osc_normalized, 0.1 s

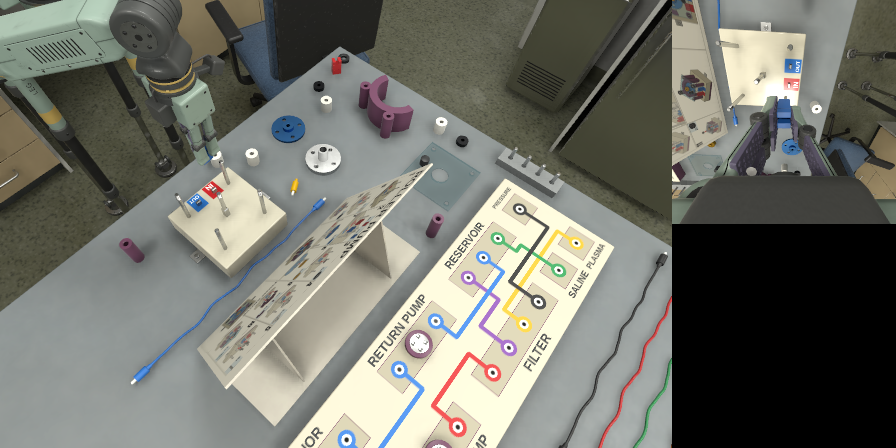R 732 -52 199, 1 1 -100, -100 -5 -1, 15. Base. Camera 1197 -261 783, -29 37 -88, 76 65 3

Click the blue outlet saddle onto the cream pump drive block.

[-0.016, -0.083, -0.006, 0.000, -0.002, -0.035, 0.99, 0.000, 0.000, 0.000]
